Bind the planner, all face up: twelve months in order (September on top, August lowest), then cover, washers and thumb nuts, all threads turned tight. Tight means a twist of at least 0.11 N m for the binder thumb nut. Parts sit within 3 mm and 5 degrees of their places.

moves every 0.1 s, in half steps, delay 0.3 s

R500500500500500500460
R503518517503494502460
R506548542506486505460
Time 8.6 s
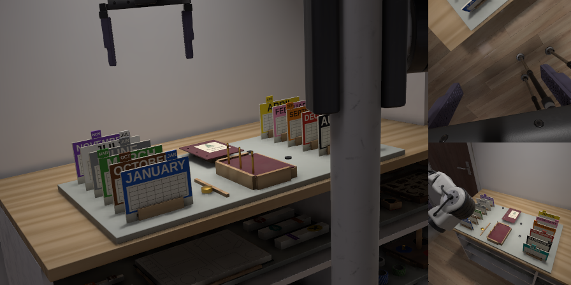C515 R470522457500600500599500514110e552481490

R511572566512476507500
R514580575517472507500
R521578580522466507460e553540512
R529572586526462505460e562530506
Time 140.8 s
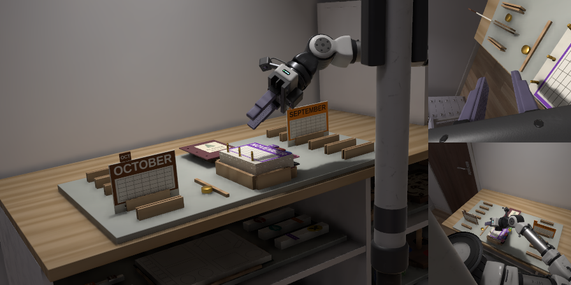C515 R510566524428555459504563578033e644539546

R451496489530474493500e411450546
R451496489530476493500e409450540
R450498490529476491500e406452533
R450500493529474491500e407452526
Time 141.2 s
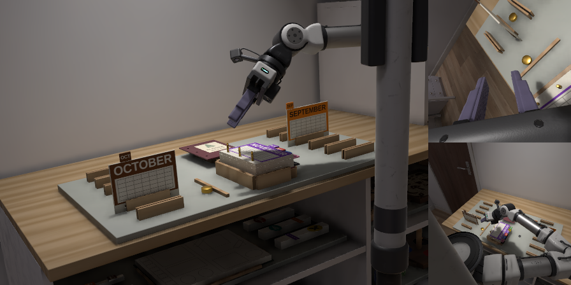C515 R500564522439567458491546588033e627529558

R450500493530474493500
R450500493530474493500
R450500493530474493500
R451502496529474491500
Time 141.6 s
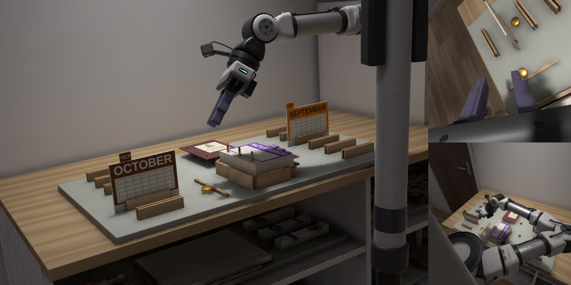C515 R490564520450579464477528593033e608519565

R449506495528474493500e411460496
R448508494526476495500
R446512492524480495500
R456516492516486495500
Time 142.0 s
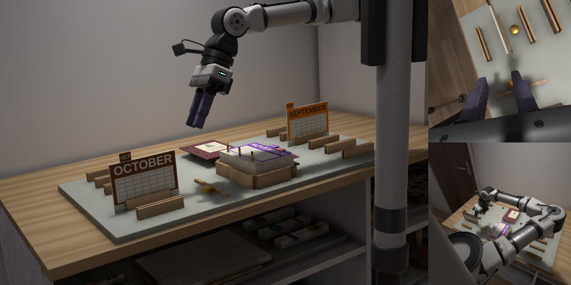C515 R480564519461588472461511591033e589511567

R468520493508494499500
R484514498503498500500
hold
hold
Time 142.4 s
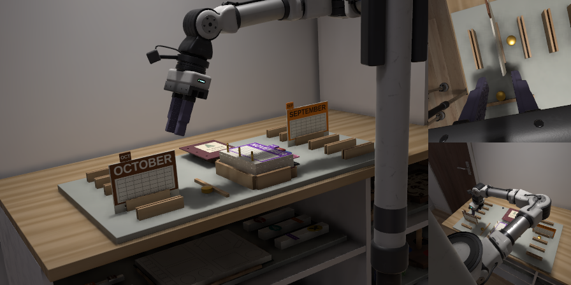C515 R470567517467592480449500586033e573506564

hold
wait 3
R495510496500500500497
R489524494
R484540491e482516497
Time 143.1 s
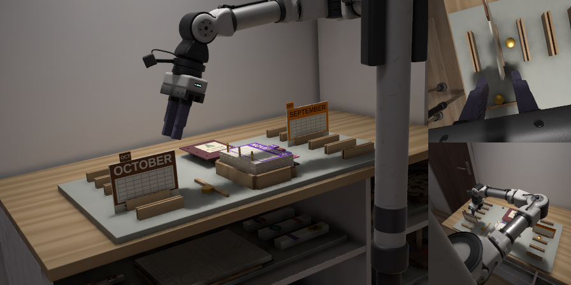C515 R468568517467592481449500586033e570507564

R482550491e476518495
R483548490
R484538491
R491522496
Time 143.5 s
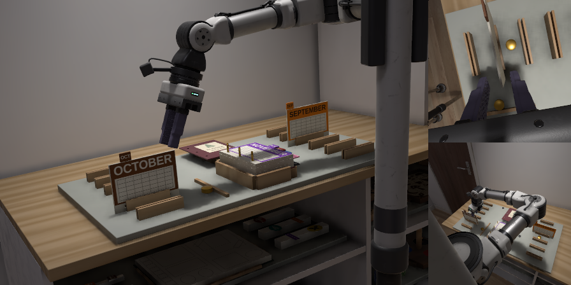C515 R466574516467592481449500586030e568509563

hold
hold
hold
R502500501500500500470
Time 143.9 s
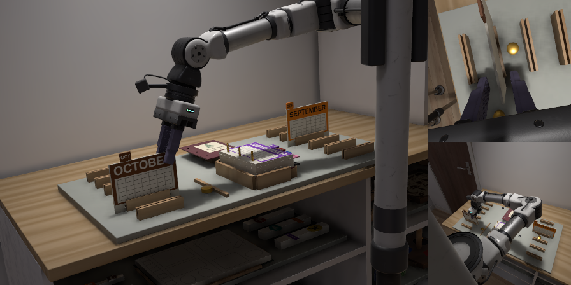C515 R463581514467592480449500586030e564513562

hold
hold
hold
hold
hold
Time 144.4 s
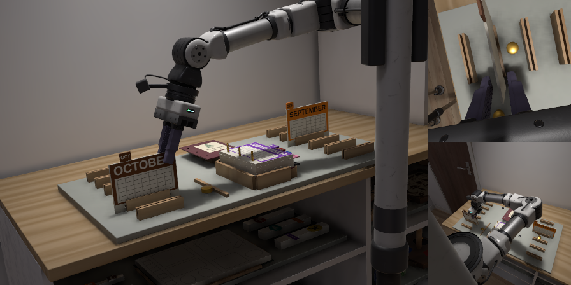C515 R464581514467592481449500586015e564513562

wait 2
R498478499
R500454500
R504430501496504502500e513466502
R509422502493508502500e524466505
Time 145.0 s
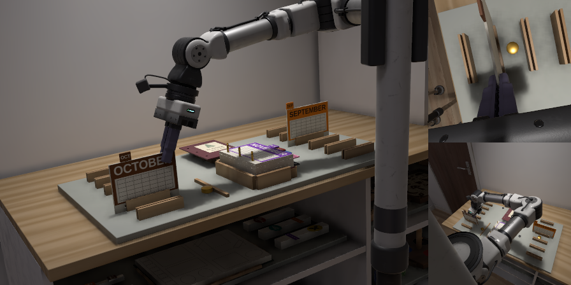C515 R464580514467592480449500586002e564513562

R518428503484514505500e544482510
R525442506475520507500e559500514
R534458508470526507500
R538468508470526507500
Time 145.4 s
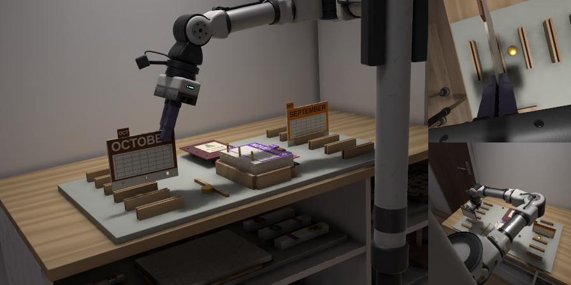C515 R465566514465591479452502588002e567507563

R541478508471526509500
R543484509471526509500
R546490512470526507500
R545494513470526507500e588540495
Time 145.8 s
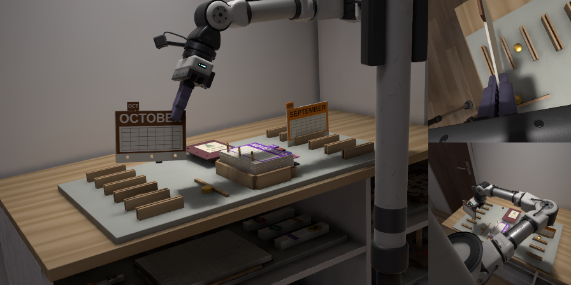C515 R472558516456584468467518593002e580509566

R545496513470526507500
R547500514470526507500
R547502514470526507500
R547504514471526509500
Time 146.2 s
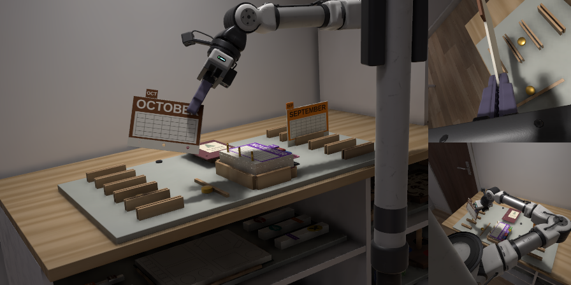C515 R481556519445574461483536592002e598517566

R545506513471526509500e585548466
R544508515470526507500e581550461
R545508516470524507500e582550453
R545510516470524507500
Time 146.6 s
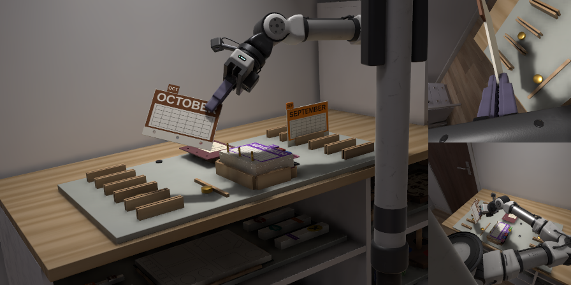C515 R491557522433562459497554584002e616527562

R544512515471526509500
R543514516470526507500
R543514516470526507500
R544514518471526506500
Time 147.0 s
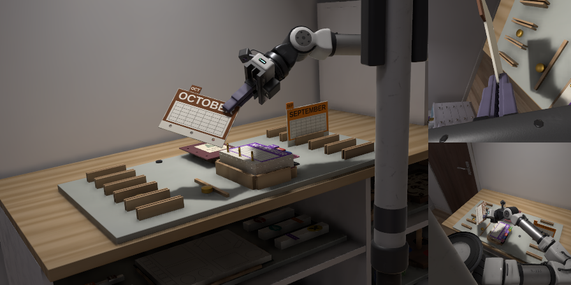C515 R500559525423549459508570571002e633537553

R543516516472526507500
R543516516472526507500e555536422
R541518515470526507500e549534420
R541520515470524507500e544532416
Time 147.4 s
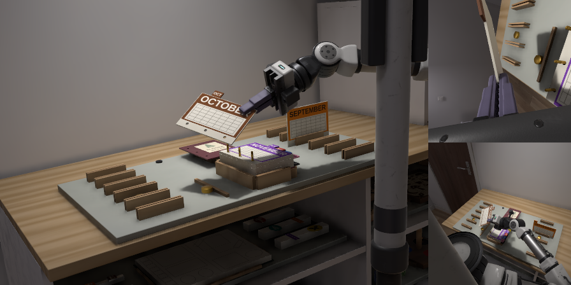C515 R509562529414538466516584552002e647548540

R541522515471524509500
R541524518472526507500
R541530518474524505500
R540534517479518505500
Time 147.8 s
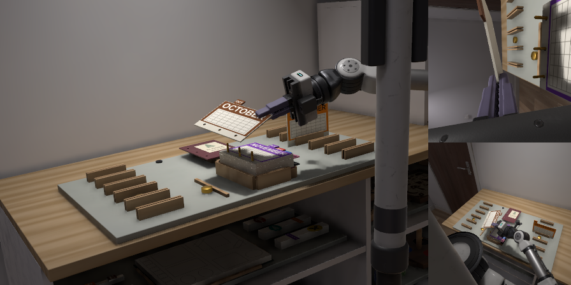C515 R517566532407526475518593531002e657555523

R529536511488510503500
R518534506494504501500
R507522500497502500500
hold
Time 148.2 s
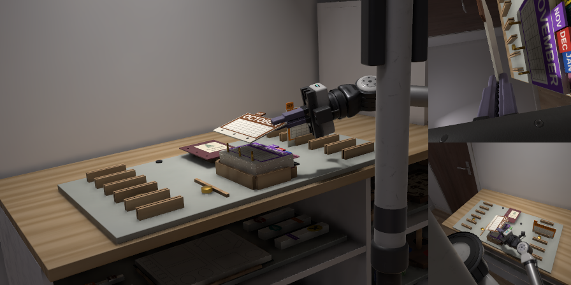C515 R525572536403519486518598512002e663561506

hold
R500500500
hold
hold
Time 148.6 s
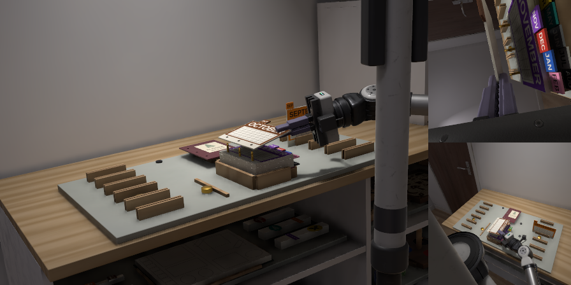C515 R527575536403518487517598510002e663564500

hold
R502506501
R500512503501500498500
R500516503
R499516502
R500516500
R500518500
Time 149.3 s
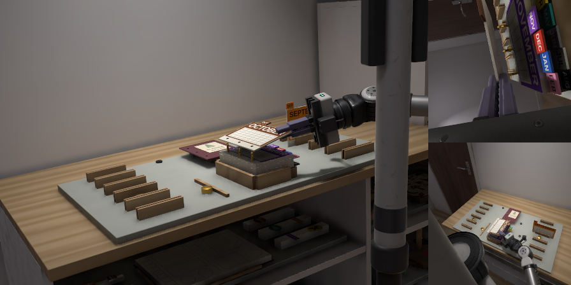C515 R527577536403519487518598510002e663565500

R500520500
R500520500
R501514498
hold
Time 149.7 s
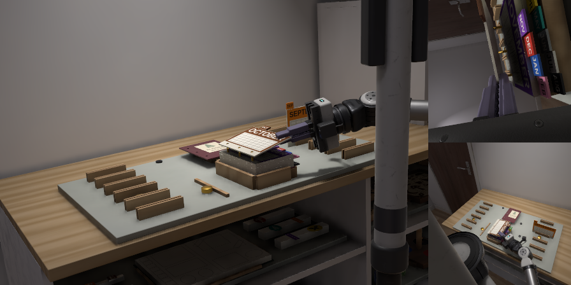C515 R527580536403519487518598510002e662566499

hold
hold
R500500500500500500511
hold
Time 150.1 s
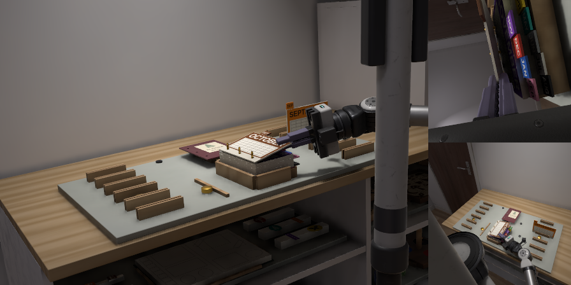C515 R527583536403519487518598510002e662567498

hold
hold
hold
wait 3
R523496499
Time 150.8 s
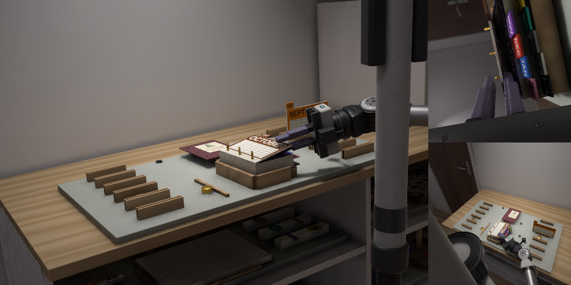C515 R527583536403519487518598510013e662567498

R547492497
R562486496
R562484496503496500500
R554480510510490497500e519476481
R545476526515484496520e512478514
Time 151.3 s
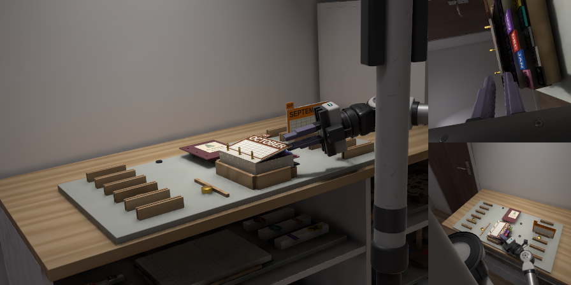C515 R533582536403519487518598510013e664566494

R537476537524478495500
R530480544528474493500
R524482548530472493500
R523484549530472493500
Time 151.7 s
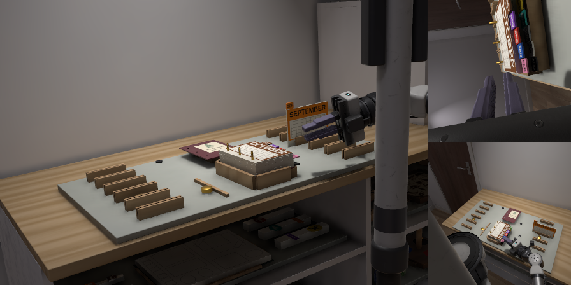C515 R544577539404522482519596519013e668562489

R523486549530474493500
R520486550530474493500e491468570
R519488551530472493500
R519488551530472493500
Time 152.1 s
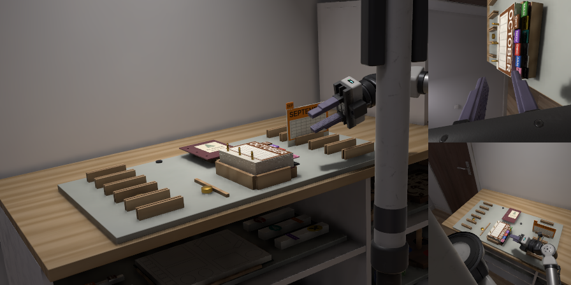C515 R549574548411532469517589543033e666559502

R521490553530474493500
R521490553530474493500
R520490554530474493500e483460557
R520490554532472491500e481456556
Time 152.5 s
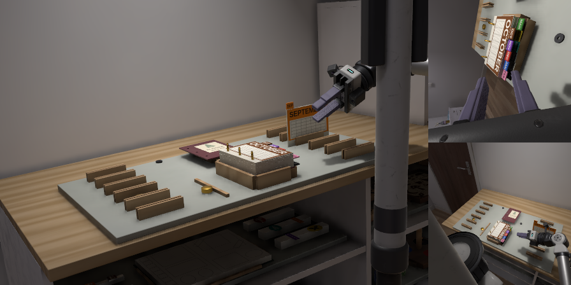C515 R553571558419544461511576563033e664552516

R520490554532472491500e479458552
R520492554530472493500e477462548
R520492557530474493500e478462543
R520492557532474491500e478462541
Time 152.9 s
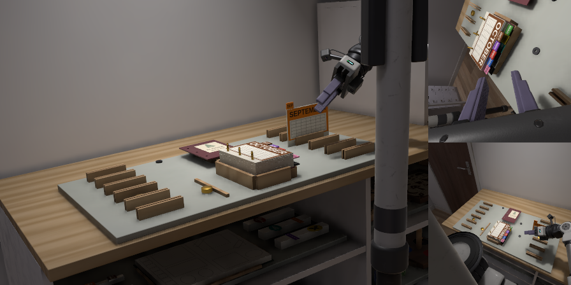C515 R557569569430557458501560580033e660545527

R520492557532474491500e477462538
R520494557532472491500e477462535
R521494560530472493500e475464534
R521494560530472493500e477464531
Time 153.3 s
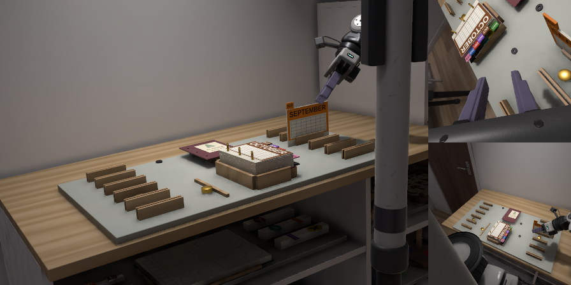C515 R561567581441570459488542590033e655537536

R522496561530474493500
R519496561532474491500
R518498563532474491500
R518498563530474493500
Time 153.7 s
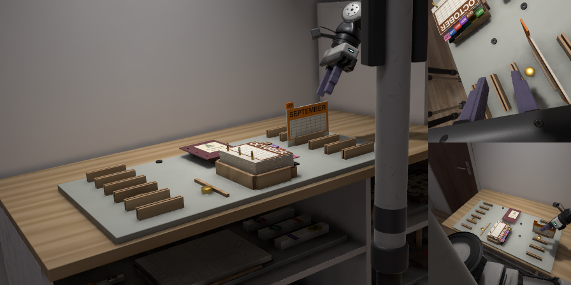C515 R565566593452581465471523593033e650530544

R520502564526476492500e475476521
R518506563522480494500e475478521
R512512548514488495500
R506516532
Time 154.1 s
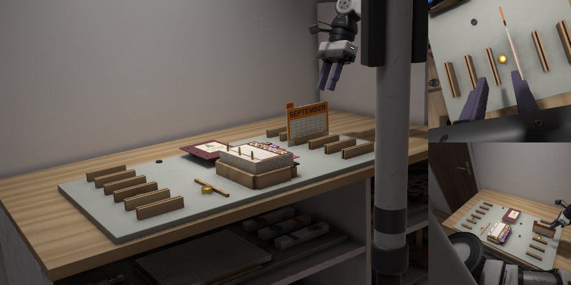C515 R569565605462589475455506589033e645525548

R502512514503500500500
hold
hold
hold
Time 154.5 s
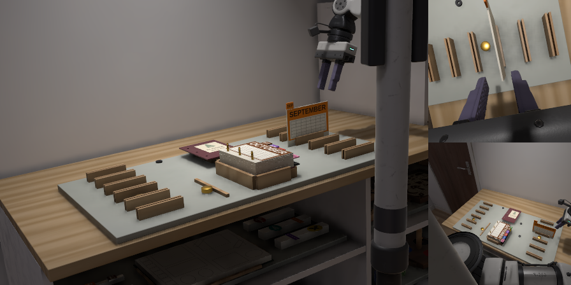C515 R571568614467592480449500586033e641523552

R500500500
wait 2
R495510496500500500497
R490524493
R486542489
R481552489
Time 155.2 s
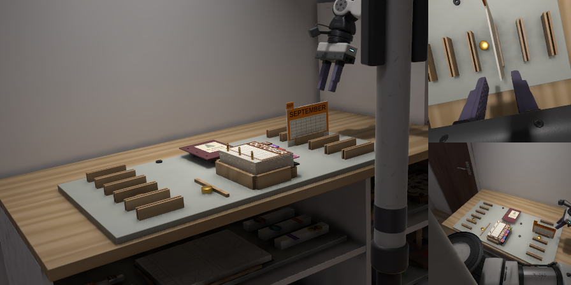C515 R571568614466592481449499586033e641523552

R481550489e496522499
R484538491
R494522495
hold
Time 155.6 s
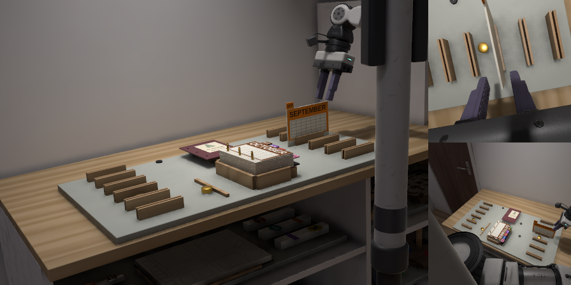C515 R568575613466592480449500586030e640527551

hold
hold
R500500500500500500470
hold
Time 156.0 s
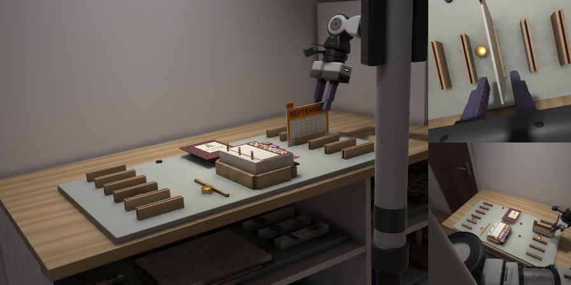C515 R566580612466592481449500586030e640530551

hold
hold
hold
hold
hold
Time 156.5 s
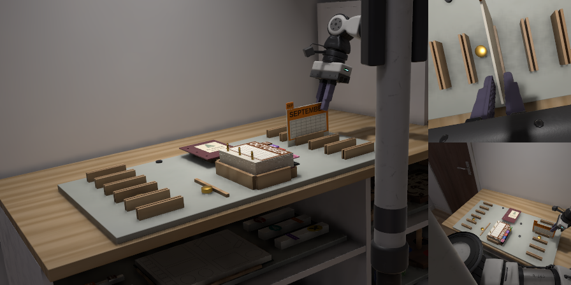C515 R566580612466592481449500586006e640530551

hold
R500476500
R498452499
R496426495497502500500e502462504
R494416488492506501500e502458504
R488416479484514505500e503464502
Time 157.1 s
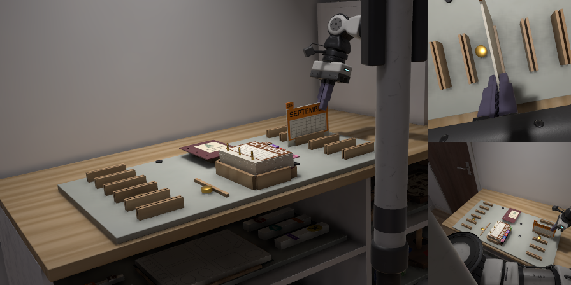C515 R566579612466592480449500586002e640529551

R482428467475522507500
R478444456471526509500
R474456451470526507500
R472468447470526507500
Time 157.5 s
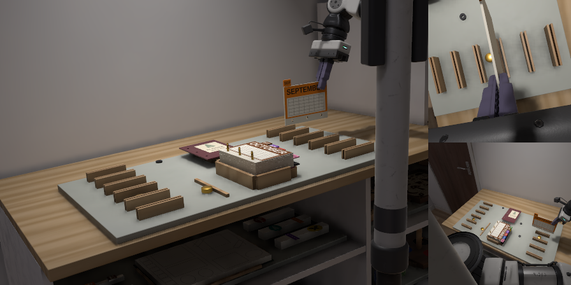C515 R565563609464591477453504588002e641522552

R472476444470526507500
R471484441470528510500e524518481
R470488443470528510500
R470494443468526509500
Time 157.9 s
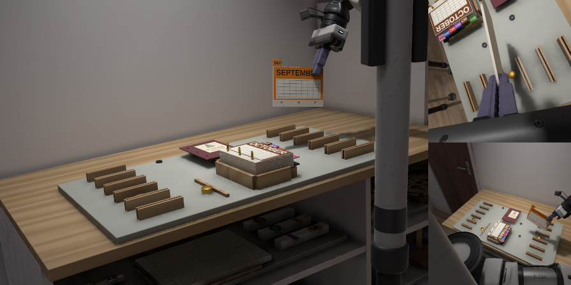C515 R560554600455583467469520593002e643522551

R468498442470526507500
R470504443470526507500
R470506443471526509500e525534469
R472508444470526510500e525534466
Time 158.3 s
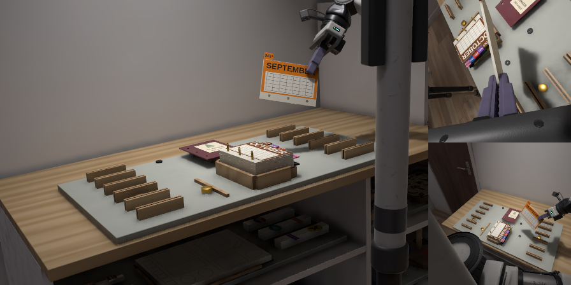C515 R554551588443572461485538591002e647526546

R472510444470526507500
R470512446470526507500
R472514447470526507500
R472516447471526509500
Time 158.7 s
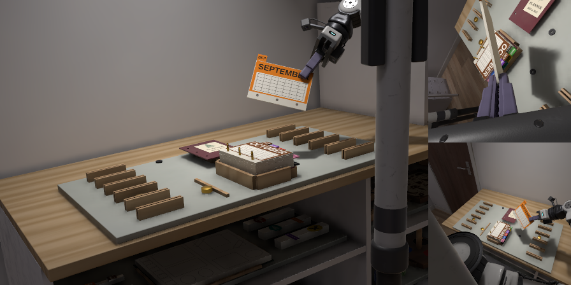C515 R548552576432561458499556583002e652533540

R472516450471526509500e522540454
R472518450471526509500e520536453
R474520451470526507500e518536451
R472522450470526507500e518538449
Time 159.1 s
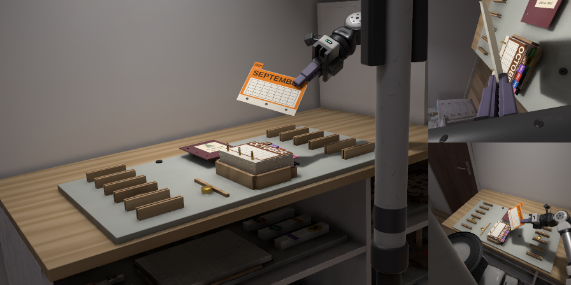C515 R542555565422548460510572568002e657542532

R474522451471526509500e516534447
R474524451471526509500
R476524452470526507500
R474526454470526507500
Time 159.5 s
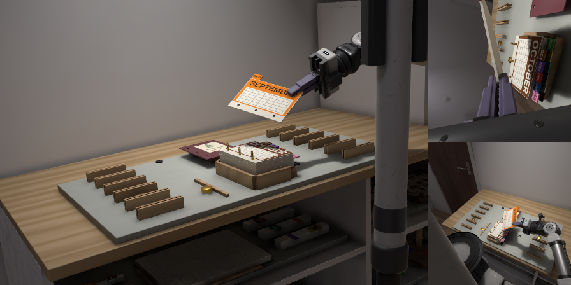C515 R537559555413536467517586549002e661550523

R474530454472526507500
R476536452475522507500
R479540455481518506500
R485542467489510502500
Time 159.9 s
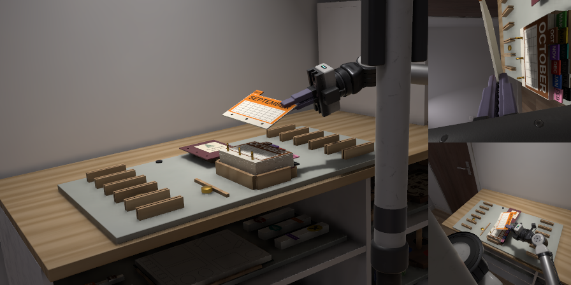C515 R532565546406525477519595526002e663556512

R491538478496504499500e501506488
R496524492
hold
R500500500500500500500
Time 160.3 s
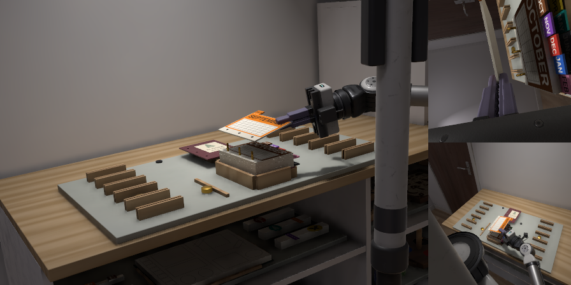C515 R527572537403519487517598511002e664560504

hold
hold
hold
hold
R500506500
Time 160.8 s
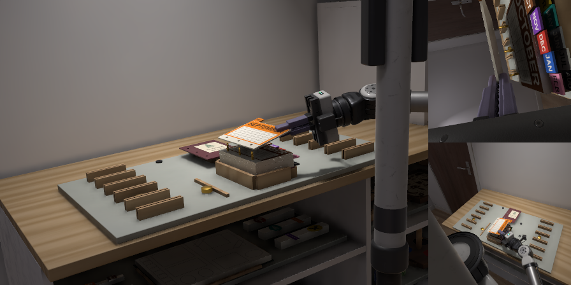C515 R527575536403519487518598510002e664561504

R500512500
R500516500
R500514500
R500514500
R500516500
R500518500
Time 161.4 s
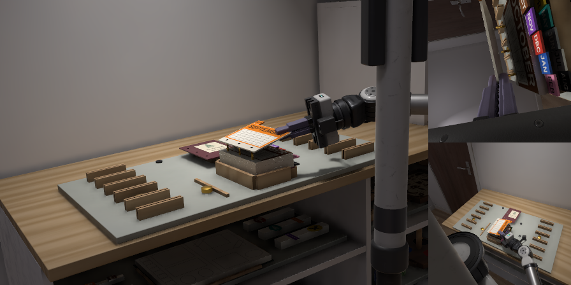C515 R527577536403519487518598510002e664562503

R500518500
R500512500
hold
hold
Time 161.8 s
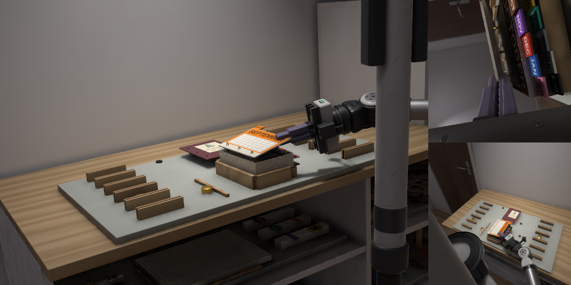C515 R527581536403519487518598510002e663564501

hold
R500500500502500501511
hold
hold
hold
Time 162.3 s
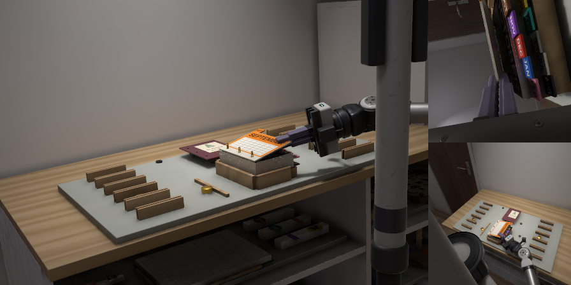C515 R527582536403519487518598510002e663564501

hold
hold
hold
hold
